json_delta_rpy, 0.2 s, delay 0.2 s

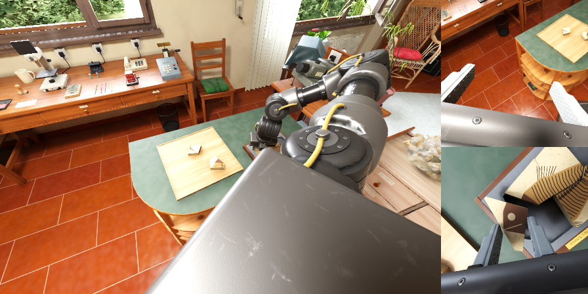R 283 -592 75, 19 -27 -94, -82 -57 0, 38. L 554 237 484, 45 -67 -59, -89 -34 -30, 110. Base. Head -52 49. Camera 97 -62 693, 41 -52 -75, -79 -62 0

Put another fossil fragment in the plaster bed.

{"right": {"position": {"x": -0.3, "y": -0.7, "z": -0.1}, "grip": 0.00}}
